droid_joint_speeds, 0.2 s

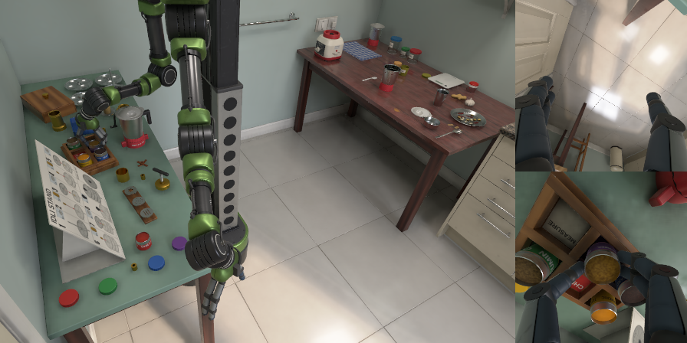R joints -27 -10 109 -33 -77 -120, 421 -111 62, -1 2 -100, -85 53 1, 42, tips 0 -30 144, 12 30 147, -12 30 147. L joints 72 45 43 -28 -108 -47, 229 821 126, 6 13 -99, -89 -44 -11, 126, tips 0 75 145, 12 -74 147, -12 -74 147. Torso joints 727. Base. Camera 446 1270 1012, -40 -64 -66, -87 49 6

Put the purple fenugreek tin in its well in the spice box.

[0.00, 0.00, 0.00, 0.00, 0.00, 0.00, 0.64, 0.000, -0.037, 0.006, 0.000, 0.037, 0.005, 0.000, 0.036, 0.005, 0.00, 0.00, 0.00, 0.00, 0.00, 0.00, 0.00, 0.000, 0.000, 0.000, 0.000, 0.000, 0.000, 0.000, 0.000, 0.000, 0.000, 0.000, 0.000, 0.00]
